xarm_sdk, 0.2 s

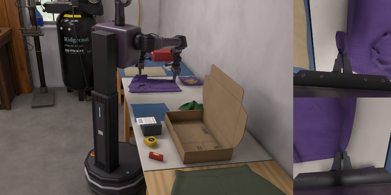R 610 -162 34, 8 8 -99, 70 70 11, 6. L 429 85 74, 6 6 -100, -71 -70 -8, 4. Base. Camera -1348 -1183 902, 75 50 -43, 57 -82 4
right.set_servo_cartesian([610.2, -161.9, 34.2, 173.5, -0.2, 134.9])
right.set_gripper_position(43)
left.set_servo_cartesian([428.8, 84.6, 73.6, -175.1, -0.2, -45.7])
left.set_gripper_position(28)
base.move(0.0, 0.0, 0.0)

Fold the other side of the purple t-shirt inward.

right.set_servo_cartesian([604.1, -168.0, 39.2, 171.4, -0.3, 134.9])
right.set_gripper_position(56)
left.set_servo_cartesian([412.3, 68.4, 87.0, -173.6, 0.1, -45.7])
left.set_gripper_position(8)
